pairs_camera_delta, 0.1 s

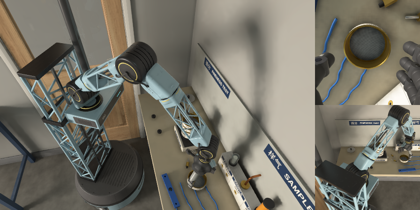R 223 372 1034, 2 70 71, 72 -50 48, 120, tips 0 -72 176, 30 71 178, 0 71 178, -30 70 178. Base. Camera 1093, -2 -70 -71

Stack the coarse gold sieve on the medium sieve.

position x=-2 y=+4 z=+6 grip=-3 thumb thumb_x=+0 thumb_y=+2 thumb_z=+0 index index_x=+0 index_y=-1 index_z=+0 middle middle_x=+0 middle_y=-3 middle_z=+0 ring ring_x=+0 ring_y=-2 ring_z=+0 | base forward=+0 left=+0 turn_left=+0.0
